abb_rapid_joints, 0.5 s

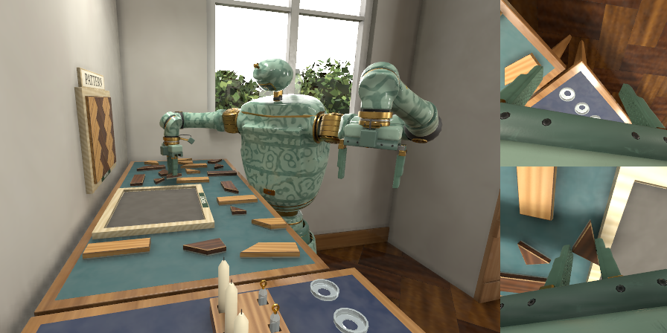R joints 87 82 -73 131 -128 111 -152, 392 -349 75, 1 0 -100, 27 96 1, 33. L joints 121 73 -86 94 152 -142 78, 482 456 214, -1 0 -100, 0 100 0, 110. Torso joints 211. Base. Camera 1151 592 378, -80 -56 -23, -58 81 3
T_ROB_R: MoveAbsJ [86.9,82.0,-72.7,131.1,-128.1,111.2,-152.0], vmax, fine, tool0;
T_ROB_R: g_MoveTo 33.3;
T_ROB_L: MoveAbsJ [120.6,72.8,-86.0,93.8,151.9,-141.9,77.9], vmax, fine, tool0;
T_ROB_L: g_MoveTo 110.0;
Set_torso [211.1];
Set_base [0.0,0.0,0.0];

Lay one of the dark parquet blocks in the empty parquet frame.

T_ROB_R: g_MoveTo 23.7;
T_ROB_L: MoveAbsJ [120.5,72.7,-86.0,93.8,151.9,-141.9,77.9], vmax, fine, tool0;
Set_base [6.0,-6.6,1.1];
